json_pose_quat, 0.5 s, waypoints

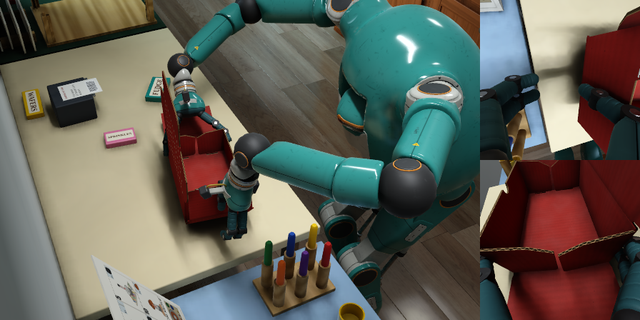R 527 -94 47, -2 85 -53, 100 -2 -6, 126, tips 0 -88 136, 12 79 142, -12 80 143. L 513 228 105, 20 -19 -96, 4 -98 20, 50, tips 0 33 141, 12 -35 142, -12 -34 142. Base. Camera 672 1051 1039, -17 -72 -67, -98 22 1
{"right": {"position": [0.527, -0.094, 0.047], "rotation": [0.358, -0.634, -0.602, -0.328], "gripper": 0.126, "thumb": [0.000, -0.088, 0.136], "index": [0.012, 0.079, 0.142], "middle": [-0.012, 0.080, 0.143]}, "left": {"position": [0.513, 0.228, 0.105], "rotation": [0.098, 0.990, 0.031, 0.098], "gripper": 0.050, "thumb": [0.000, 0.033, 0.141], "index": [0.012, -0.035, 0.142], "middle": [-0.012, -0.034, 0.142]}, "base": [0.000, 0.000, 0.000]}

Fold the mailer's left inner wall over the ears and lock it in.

{"right": {"position": [0.526, -0.094, 0.048], "rotation": [0.356, -0.638, -0.598, -0.330], "thumb": [0.000, -0.072, 0.144], "index": [0.012, 0.068, 0.147], "middle": [-0.012, 0.062, 0.149]}, "left": {"position": [0.516, 0.158, 0.119], "rotation": [0.099, 0.990, 0.023, 0.098], "gripper": 0.021, "thumb": [0.000, 0.019, 0.135], "index": [0.012, -0.022, 0.138], "middle": [-0.012, -0.022, 0.137]}}
